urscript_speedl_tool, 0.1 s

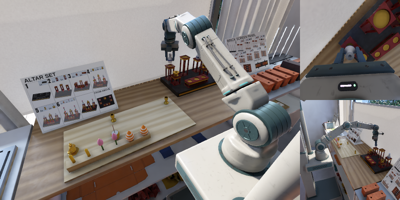R 117 396 997, 5 98 18, 96 0 -27, 35. Base. Camera 587, -4 60 80, 100 6 0

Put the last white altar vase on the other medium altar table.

speedl(in_tool([-0.003, 0.000, 0.048, 0.00, 0.00, 0.00]), a=5)
rq_move(182)
set_base([0.000, 0.000, 0.00])
